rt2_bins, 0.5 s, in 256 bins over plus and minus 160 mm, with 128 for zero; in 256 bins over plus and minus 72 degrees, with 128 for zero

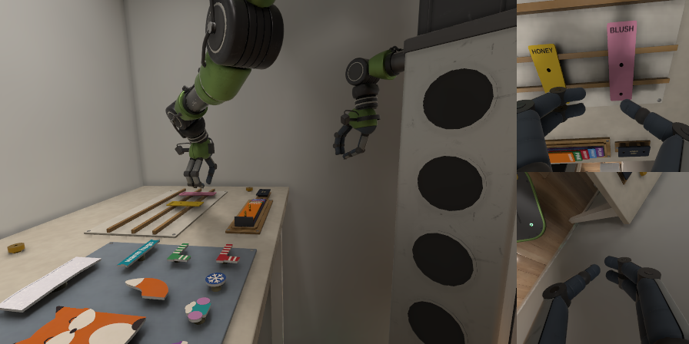R 277 -224 133, 53 0 -85, 85 0 53, 6, tips 0 -13 146, 12 11 147, -12 11 147. L 516 146 44, -1 0 -100, 58 -82 -1, 43, tips 0 31 130, 12 -30 131, -12 -30 131. Base. Camera -231 466 218, 80 -57 -17, -58 -81 -3

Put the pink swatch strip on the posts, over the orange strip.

0 128 128 128 128 128 128 243 128 128 128 128 128 128 128 128 128 147 128 116 128 128 135 168 128 128 128 128 128 128 128 128 128 128 128 128
